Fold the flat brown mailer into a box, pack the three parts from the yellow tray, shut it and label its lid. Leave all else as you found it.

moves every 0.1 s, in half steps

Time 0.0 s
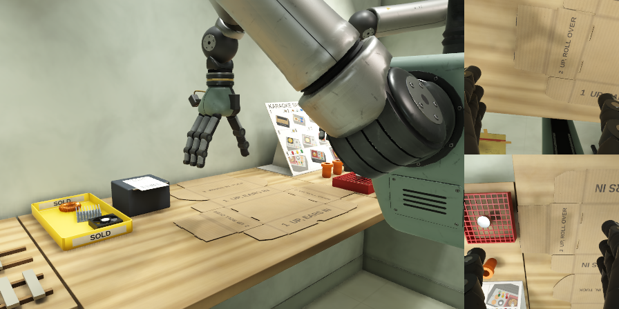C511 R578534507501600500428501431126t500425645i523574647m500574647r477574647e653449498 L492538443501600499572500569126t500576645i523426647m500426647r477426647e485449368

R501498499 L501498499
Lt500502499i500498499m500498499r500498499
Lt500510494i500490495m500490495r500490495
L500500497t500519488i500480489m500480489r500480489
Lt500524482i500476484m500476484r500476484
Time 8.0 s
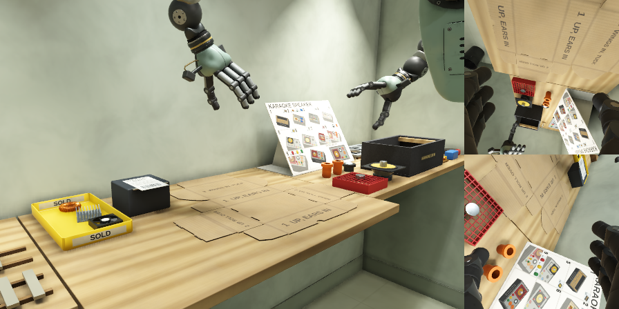C511 R607521547422558476440420500115t500429645i523562647m500562647r477562647e700475499 L497512478547585524430519569113t500569645i523438647m500438647r477438647e477437384

R406576483492488510500t500508500i500489500m500489500r500489500e423560538 L458562511477436469500t500494500i500511500m500511500r500511500
R402570479494486505500t500510500i500489500m500489500r500489500e413550536 L454564506476436471500t500490500i500511500m500511500r500511500
R401562471499484501500t500511500i500488500m500488500r500488500e411536536 L455566498476438471500t500489500i500511500m500511500r500511500
R400558467503480500500t500511500i500488500m500488500r500488500e404528534 L455570492475438469500t500489500i500511500m500511500r500511500
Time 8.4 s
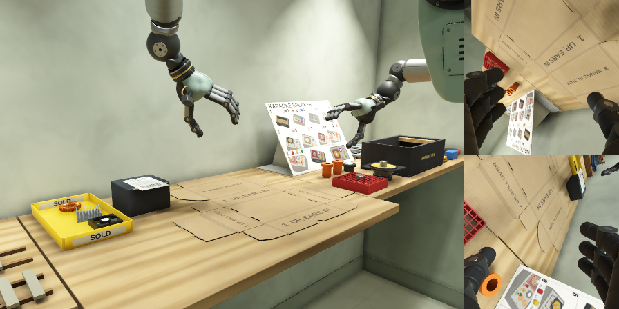C511 R588535544422553466444417498096t500437645i523550647m500550647r477550647e683486506 L489524481552580531415543530095t500563646i523450647m500450647r477450647e474451384

R395552466509478498500t500510500i500488500m500488500r500488500e394518535 L454574488472438469500t500490500i500511500m500511500r500511500
R391546467512476495500t500510500i500488500m500488500r500488500e382506531 L455574484473442470500t500490500i500512500m500512500r500512500
R388542469519472491500t500511500i500488500m500488500r500488500e370486532 L457578480474444472500t500489500i500512500m500512500r500512500
R391538475526470487500t500511500i500490500m500490500r500490500e360474528 L461578478476450473500t500489500i500511500m500511500r500511500
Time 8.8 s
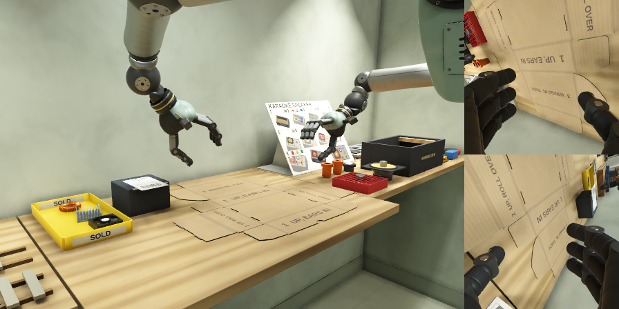C511 R562549536433559455444420480068t500449645i523535647m500535647r477535647e658488513 L478543478553575540428565476068t500550646i523465647m500465647r477465647e473464382

R397534485535468485500t500512500i500495500m500495500r500495500 L470576479478458479500t500489500i500505500m500505500r500505500
R420540495533472486500t500511500i500497500m500497500r500497500 L480572483485470487500t500490500i500504500m500504500r500504500
R459556500520484492500t500510500i500498500m500498500r500498500 L491568490493484493500t500490500
R492558500t500511500 L500552497t500489500
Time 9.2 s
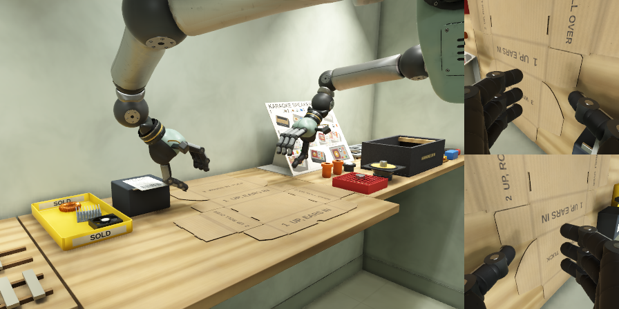C511 R545559535447573456444432453050t500462645i523529647m500529647r477529647e633483514 L472559475553573543444568453050t500539646i523471647m500471647r477471647e474475383

R504534499t500505498i500496499m500496499r500496499 L507526499t500497499i500502499m500502499r500502499
Rt500501499i500499500m500499500r500499500 Lt500489497i500507498m500507498r500507498
Rt500502500 Lt500497499i500500499m500500499r500500499
Rt500505500i500499500m500499500r500499500 L500498497t500495499i500501500m500501500r500501500
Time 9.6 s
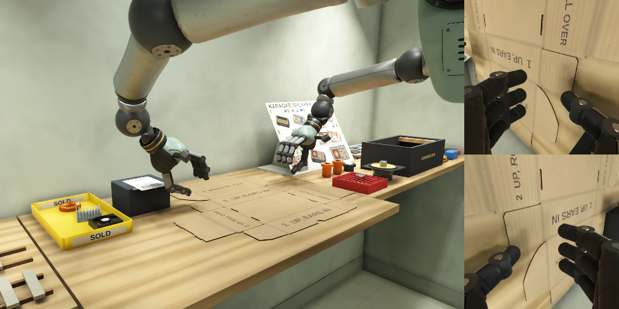C511 R546564535447573457444432453043t500466644i523527646m500527646r477527646e631485513 L473563475553573543444568453039t500531644i523475646m500475646r477475646e475477383

Rt500515497i500493499m500493499r500493499 Lt500500501i500497501m500497501r500497501
Rt500501500i500501500m500501500r500501500
Rt500499500
Rt500496501
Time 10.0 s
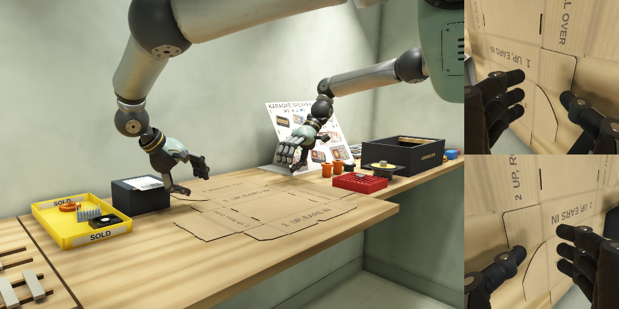C511 R545564535447573457444432454033t500474644i523525646m500525646r477525646e631485513 L473563475553573543444568453040t500530645i523473646m500473646r477473646e475477384

R505496493t500498501 L504496496
R506496492 L507496496
hold
L503496497
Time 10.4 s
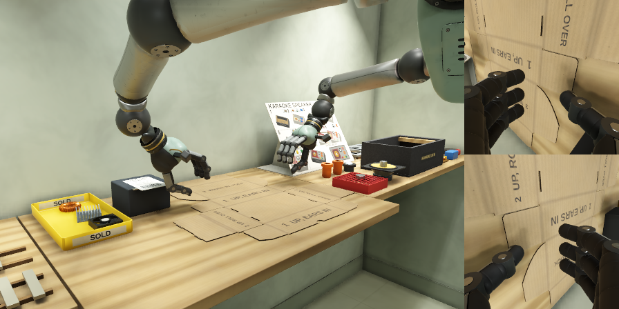C511 R546563535447573457444432453039t500470645i523528646m500528646r477528646e632485514 L474563475553573543444568453040t500530645i523473646m500473646r477473646e475477383

hold
hold
R504530496 L504516496
R506560497 L507534496
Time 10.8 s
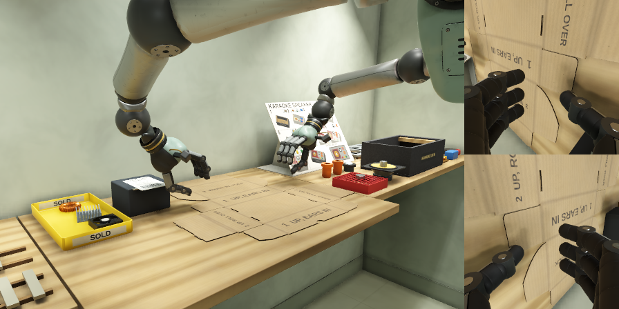C511 R546565535447573457444432453040t500470645i523528646m500528646r477528646e631486513 L474563475553573543444568453040t500530645i523473647m500473647r477473646e475477383

R504560496 L510546496
R501538499 L509542498
R503518497 L504538496
R503506494 L503530497
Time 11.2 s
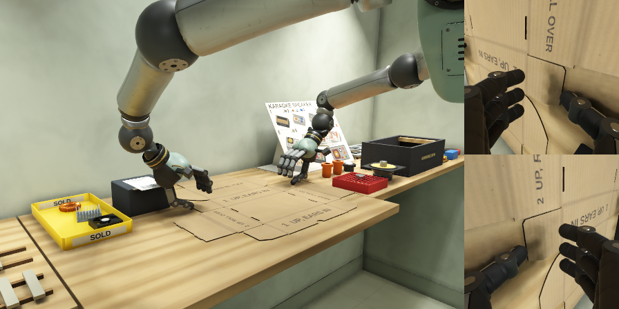C511 R547575535447573457444432454035t500475644i523528646m500528646r477528646e625489511 L475573474553573543444568453040t500530645i523473646m500473646r477473646e477482386

Rt500494501 L501518499
Rt500493502
Rt500492502 L504506499
Rt500491502 L504504499t500505501
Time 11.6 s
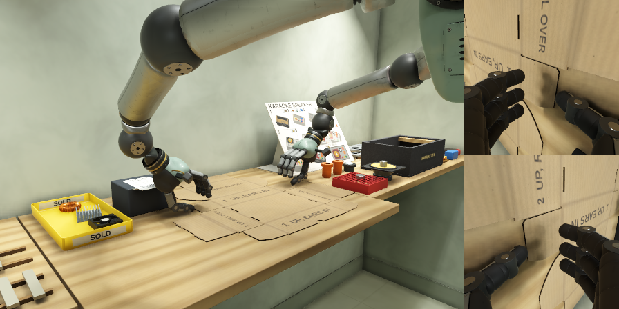C511 R547575535447573457444432453035t500475644i523528646m500528646r477528646e625489511 L475575474552573543444568453035t500525644i523473646m500473646r477473646e478483387

R500502492t500490502 L506502500t500507502
R491498484t500490502 L517500509t500508502
R481494476t500489502 L526498517
R480496475t500490502 L526498517t500508502
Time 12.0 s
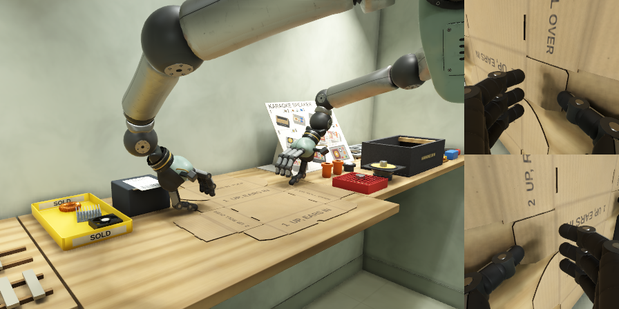C511 R544573533447574457443432453040t500470644i523528646m500528646r477528646e626489511 L477574476552574543444568453038t500528644i523473647m500473647r477473647e478483387

R485498481 L521498511t500508502
R487494482t500494502 L521494511
R489488483t500497502 L518488508501502499500t500504501
R491478484t500500501 L518478508t500501501
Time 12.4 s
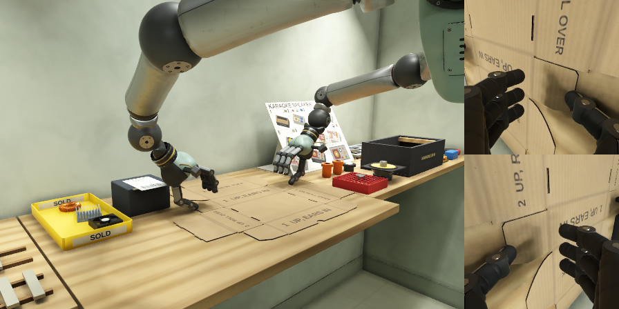C511 R543571532448574458443433453049t500461646i523528646m500528646r477528646e627489511 L479572477551574543443567453047t500537646i523473647m500473647r477473647e478482387

R491466484t500504501 L518466508t500498500
R488458481t500508500 L519458509t500493500
R484456477t500512499 L524458511t500490499
R479462474t500515498 L529462517t500487499
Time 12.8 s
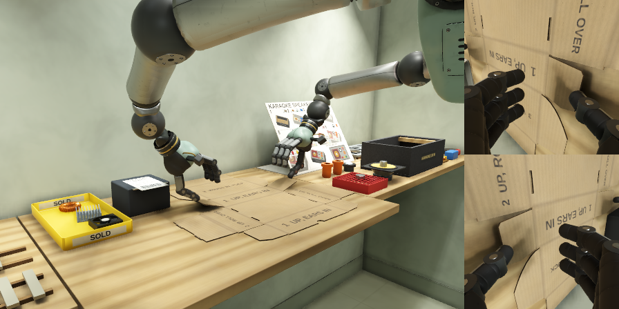C511 R541564530448575458442433453052t500458647i523528646m500528646r477528646e631487513 L480565479551575543442566452051t500541646i523473647m500473647r477473647e476479384

R472466472497498503500t500518498 L533466521t500484498
R468474467t500519497 L538472527t500482498
R465482464t500518497 L540482529t500482497
R476498473t500512498 L533496521t500485498
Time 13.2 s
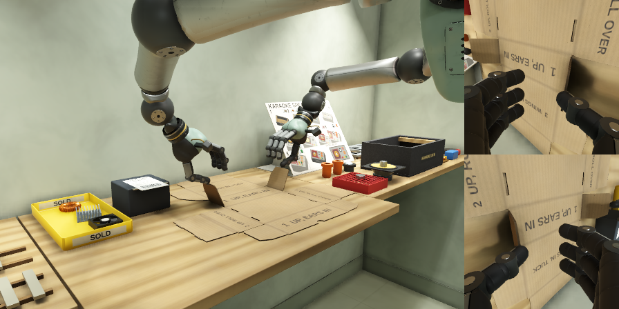C511 R535558525448574458443433452032t500478643i523528646m500528646r477528646e630486513 L486558483551575543442567453033t500523643i523473647m500473647r477473647e476477385

R492504488 L517506509
Rt500499501 Lt500501501
Rt500494502 Lt500506503
Rt500492503 Lt500509503
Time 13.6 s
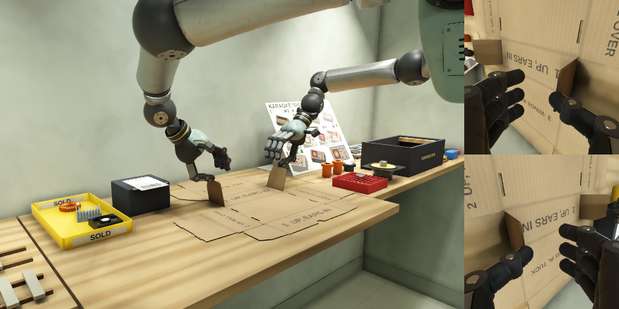C511 R535558525448573457443432453029t500481642i523528646m500528646r477528646e630486513 L487559484552574543443568453028t500518642i523473647m500473647r477473647e476478385

R507500499t500490503 L499502493t500511504
R532508520t500489503 L474508475t500513504
R553518538t500488503 L451520455t500514503
R551546538t500488503 L454548458t500514503
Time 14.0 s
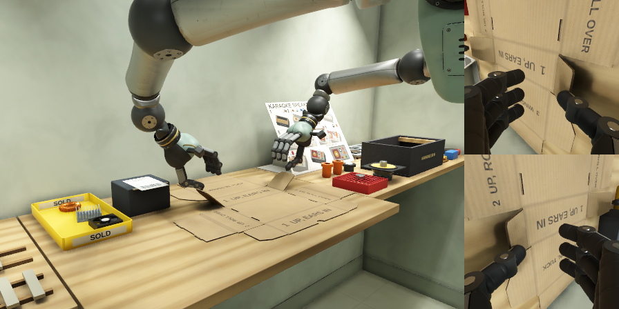C511 R541560530448573457443432453037t500473645i523528646m500528646r477528646e632486513 L481561479552574543443568453037t500527645i523473647m500473647r477473647e475478383

R533566524t500496500 L472568472t500505500
R513562505t500500499 L492562488t500500499
R496542493t500502499 L507542502t500497499
R480518478 L523518517
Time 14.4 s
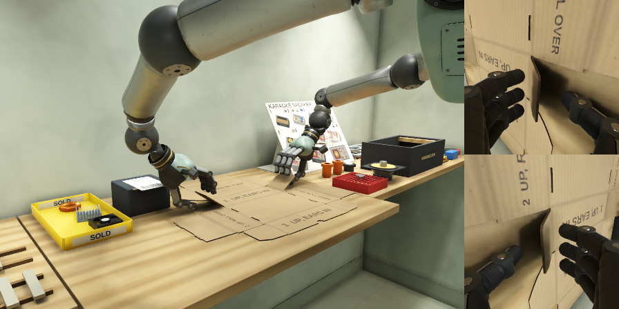C511 R543573532448573456443432453041t500469645i523528646m500528646r477528646e626489511 L478574477553573543443568454040t500530645i523473647m500473647r477473647e478483386

R470500468t500501500 L536500524
R473478470 L536480524e502490511
R478462476 L529462520
R477454475 L529454520
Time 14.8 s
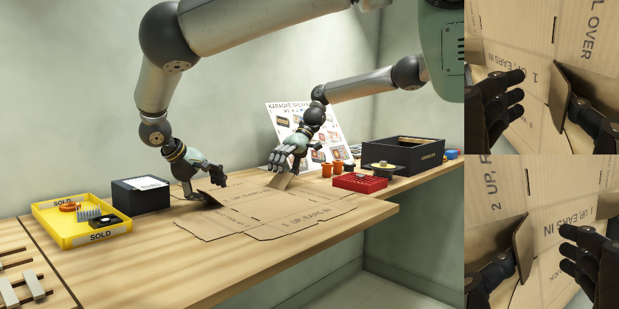C511 R537569528448573457443432453040t500470645i523528646m500528646r477528646e627490511 L484570482552573543443568453040t500530645i523473647m500473647r477473647e478482387

R470458468 L536458524
R461468463 L541468530
R455482460 L546482536
R454498458 L551500538
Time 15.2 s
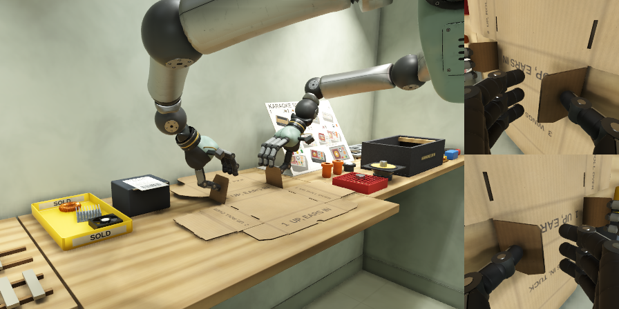C511 R529563521448574457443432453041t500469645i523528646m500528646r477528646e626490511 L492563488552573543443568453040t500531645i523473647m500473647r477473647e478480389

R457514458t500502499 L548514535
R463526466 L541526530
R473534473 L532534523t500498500
R485534484t500501500 L519534512
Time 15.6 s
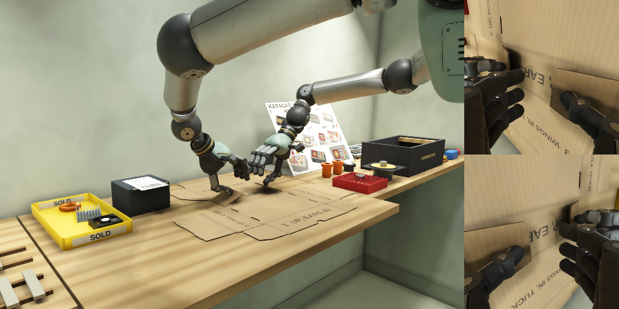C511 R520569513448573457443432453039t500471644i523528646m500528646r477528646e620493507 L501570496553573543443568453040t500530645i523473647m500473647r477473647e482484395

R495530491 L508528503
R500516494 L503516500
R502506496
R504498499t500498501 L500500497t500504501
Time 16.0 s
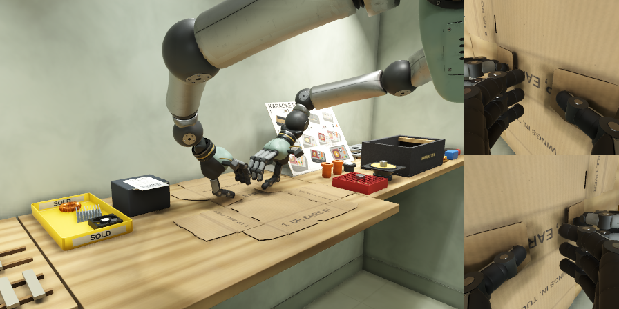C511 R520571513447573457443432453036t500474644i523528646m500528646r477528646e617494506 L501572496552573543443568453036t500526644i523473647m500473647r477473647e484486397

R510486505t500497501 L495490491
R517460509t500496502 L488464487t500505501
R525438515t500496501 L481438479t500505501
R544436530 L462434461
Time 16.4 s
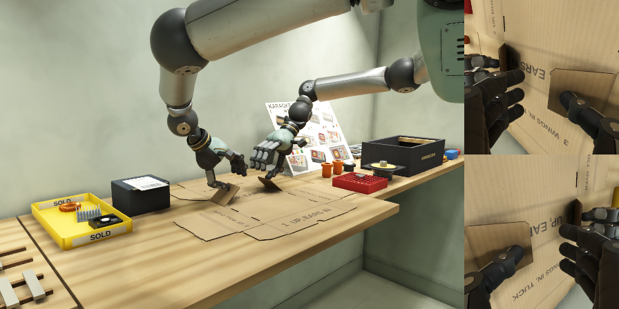C511 R524563516447573457443432453040t500470645i523528646m500528646r477528646e622491509 L498564493552573543443568453040t500530645i523473647m500473647r477473647e480483393

R565454541501500499500t500499500 L447452442499500501500t500501500
R589476538509500489500 L446474420491500511500t500499500
R607494522518500478500t500501500e571476522 L458496400481500520500e471462442
R615502517521500473500e573468520 L462504391478500526500
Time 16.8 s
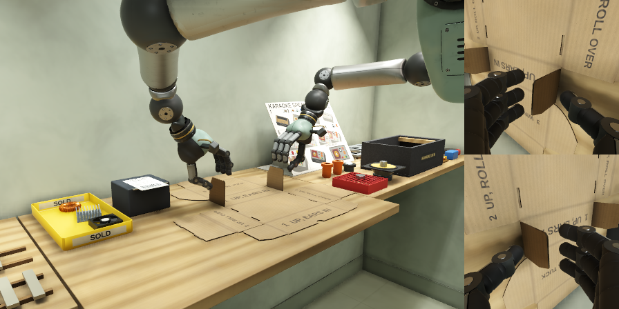C511 R544559524456582464437443448040t500470645i523528646m500528646r477528646e637487514 L486560475544582537437557448040t500530645i523473647m500473647r477473647e474476380

R615504522523500471500e560456518 L458504392475500529500
R607510537528498466500e530438518 L444510403472500534500
R591518552530500462500e499436514 L430518420469500537500
R561536550524500470500e478468506 L439538448475500529500
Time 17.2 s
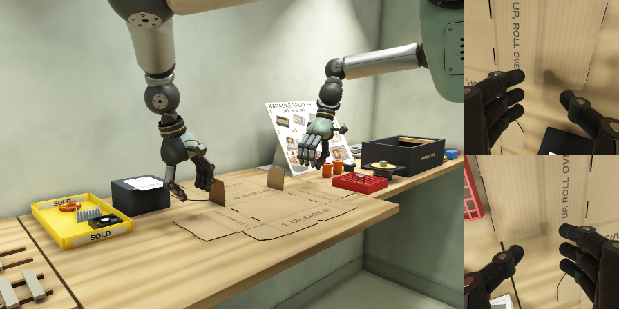C511 R566562533478596482426471439040t500470645i523528646m500528646r477528646e647475517 L473563455522596519426529439040t500530645i523473647m500473647r477473647e471468372

R534550534517500480500 L460550474482500519500
R516536515 L481536488
R507512502
R503498497 L502498496500500503500
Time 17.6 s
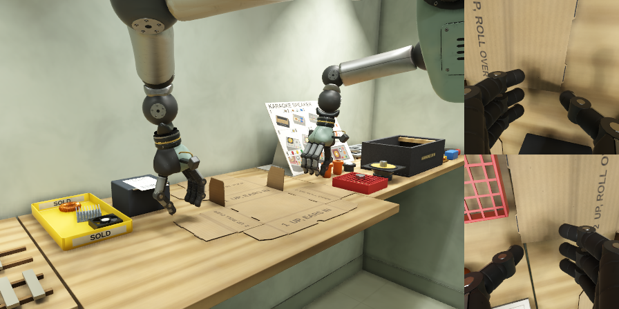C511 R569569536484598487424479438040t500470645i523528646m500528646r477528646e644475517 L469570453516598513425521438040t500530645i523473647m500473647r477473647e472469376

hold
hold
hold
hold
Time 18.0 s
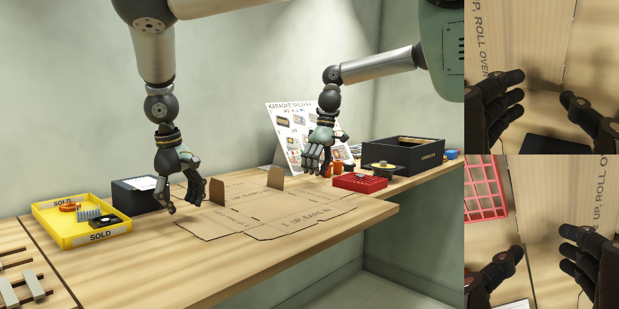C511 R569569536484598487424479438040t500470645i523528646m500528646r477528646e644475517 L469570453515598513424520438040t500530645i523473647m500473647r477473647e472469376

R500500500 L501500499
L501500499
hold
hold
R499514499 L499514501
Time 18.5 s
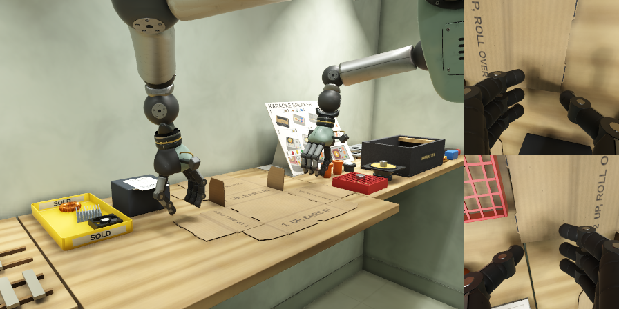C511 R568569537484598487424479438040t500470645i523528646m500528646r477528646e644476517 L469570453516598513424520438040t500530645i523473647m500473647r477473647e472469376

R500528500 L498528504
R500536500 L498534504
R499532499 L498530504500502500500
R493518493 L507518507
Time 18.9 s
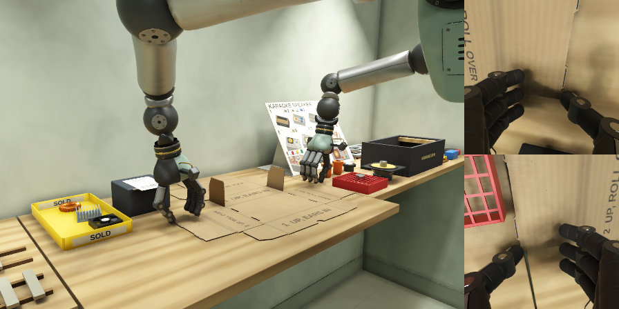C511 R568576537484598487424479438040t500471645i523528646m500528646r477528646e641479516 L468577454516598513424520438039t500529645i523473647m500473647r477473647e473473379

R488504487 L515506511
R485504484500500500500 L519504512
R484504485 L518504511
R489496488t500501500 L512496508t500499500
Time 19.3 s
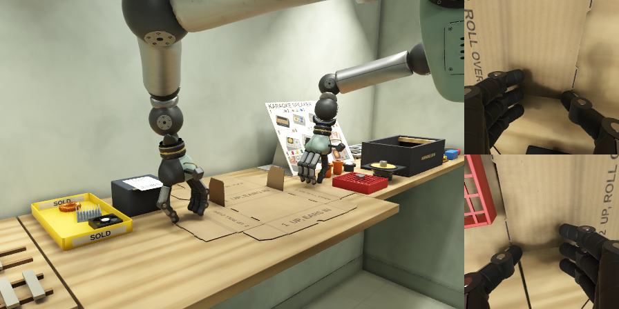C511 R566576535485598488424480438042t500468645i523528646m500528646r477528646e639479516 L470576456515598512424519438041t500532645i523473647m500473647r477473647e474473381

R495488491 L510488505t500498500
R496476493t500505499 L508476503
R495464491t500507499 L510464505t500494499
R489458488t500508498 L514458506t500493499
